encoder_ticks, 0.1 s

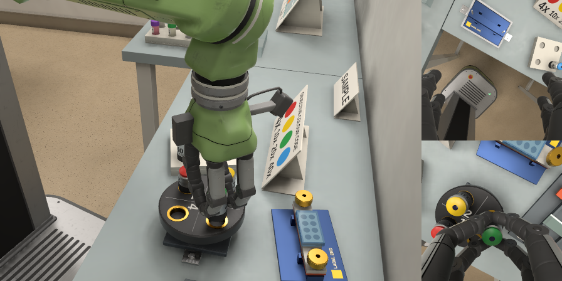R joints -9 34 29 23 147 104 -168, 639 -108 91, 0 0 -100, 81 -58 0, 0, tips 19 -4 146, 18 7 146, -18 6 146, -18 -5 146. L joints 0 -56 63 118 120 148 -106, 326 199 222, 22 0 -98, 69 -71 15, 126, tips 18 74 147, 18 -74 147, -18 -74 147, -18 74 147. Torso joints 792. Camera 827 -467 481, -39 70 -60, 87 49 2
1944,2440,2381,2306,3724,3233,136,0,19,-4,146,18,7,146,-18,6,146,-18,-5,146,2051,1416,2766,3387,3411,3732,845,126,18,74,147,18,-74,147,-18,-74,147,-18,74,147,792

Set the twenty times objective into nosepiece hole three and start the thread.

1943,2444,2375,2306,3726,3229,140,0,19,4,143,18,-7,140,-18,-7,140,-18,8,140,2051,1416,2766,3387,3412,3732,845,126,18,74,147,18,-74,147,-18,-74,147,-18,74,147,793
